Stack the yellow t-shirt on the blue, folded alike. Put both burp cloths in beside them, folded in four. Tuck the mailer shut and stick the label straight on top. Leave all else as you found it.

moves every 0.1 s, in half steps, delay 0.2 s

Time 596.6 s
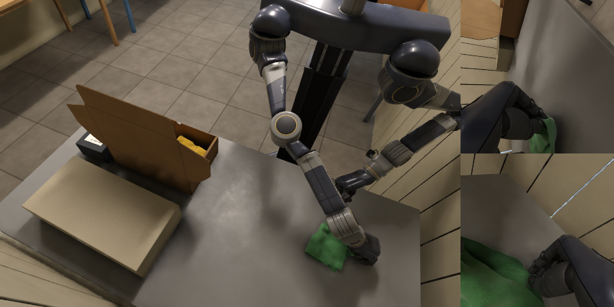C554 R612711304504600499598496480000t515537625i521550626m504552626r488550622l472554609e548643372 L605701340492582443599500485000t514457624i522450626m502453625r488453622l472451609e703643396

R496508504t502518494i499491497m500495497
Rt503531487i498484493m501493495
Rt505539480i497479490m501489494l500499500
hold
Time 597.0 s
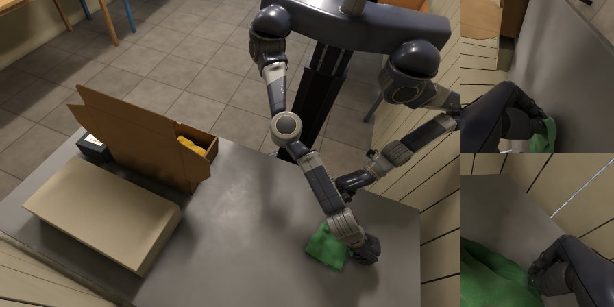C554 R612712304504600499598496480000t515541624i521548625m504552626r488547622l473549609e548643372 L605701340492582443599500485000t514457624i522450626m502453625r488453622l472451609e703643396

Rt505536480i497481490
hold
Rm501488494
hold
hold
R499508504
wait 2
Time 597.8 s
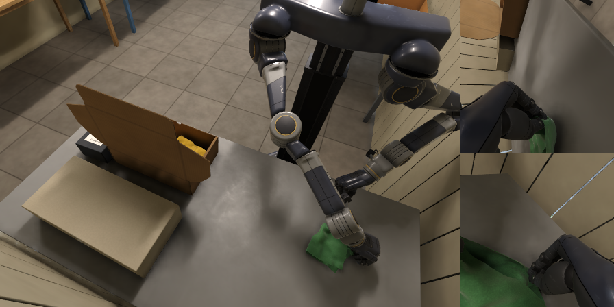C554 R612712304504600499598496480000t515541624i522548625m505552626r488547622l472549609e548643372 L605701340492582443599500485000t514457624i522450626m502453625r488453622l472451609e703643396

R497506506
hold
hold
R499508504
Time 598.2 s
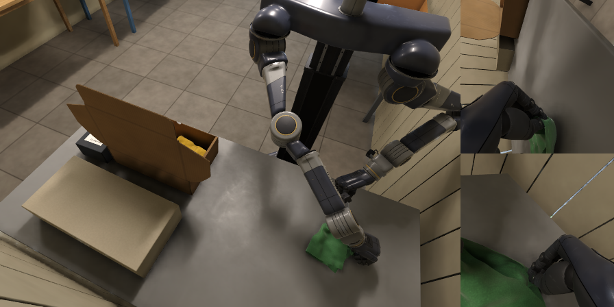C554 R612712304504600499598496480000t515542624i522548625m505552626r488547622l472549609e547643372 L605701340491582443599500485000t514457624i522450626m502453625r488453622l472451609e703643396

hold
hold
hold
R499492504
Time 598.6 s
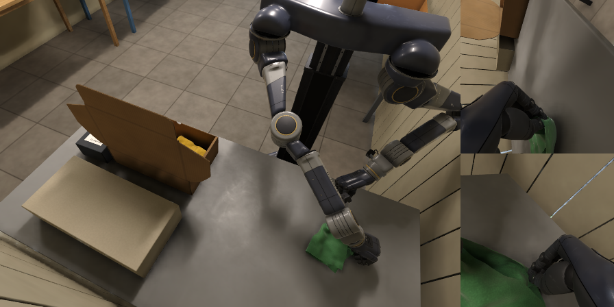C554 R612712304504600499598496480000t515541624i522548625m505552626r488547622l472549609e548643372 L605701340492582443599500485000t514457624i522450626m502453625r488453622l472451609e703643396

R496486507
R496480507500500497500
R498474509
R497472506498500496500
